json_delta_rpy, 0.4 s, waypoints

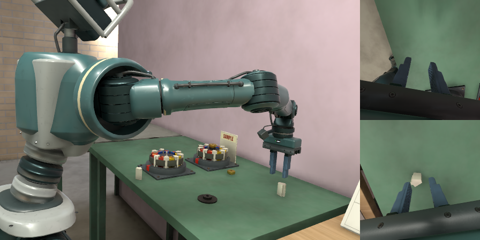R 591 -322 900, 1 -1 -100, 4 100 -1, 35. L 417 367 952, 0 0 -100, 84 -54 1, 35. Base. Camera -286 -784 1206, 67 73 -16, 74 -67 5

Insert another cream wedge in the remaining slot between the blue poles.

{"right": {"position": {"x": 7.6, "y": -12.8, "z": -14.0}, "rotation": {"roll": -0.5, "pitch": -0.1, "yaw": 2.0}}, "left": {"position": {"x": 0.0, "y": 0.2, "z": -0.1}}, "base": {"forward": -0.2, "left": -0.2, "turn_left": 0.0}}
